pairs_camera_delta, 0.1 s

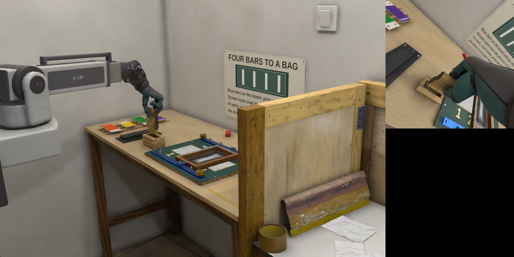R -178 -63 1923, -4 97 23, 82 -10 56, 11, tips 14 33 122, 23 59 122, 6 59 123, -8 29 64, -17 31 57. Base. Camera 645, -4 -96 -29

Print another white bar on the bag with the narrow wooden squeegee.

position x=-2 y=+3 z=+2 rotation rx=-0.8 ry=+1.9 rz=-1.0 grip=-11 thumb thumb_x=+1 thumb_y=+15 thumb_z=-6 index index_x=-1 index_y=-4 index_z=-1 middle middle_x=+0 middle_y=-8 middle_z=-3 ring ring_x=+0 ring_y=+0 ring_z=-1 little little_x=+1 little_y=+0 little_z=+1 | base forward=+0 left=+0 turn_left=+0.0
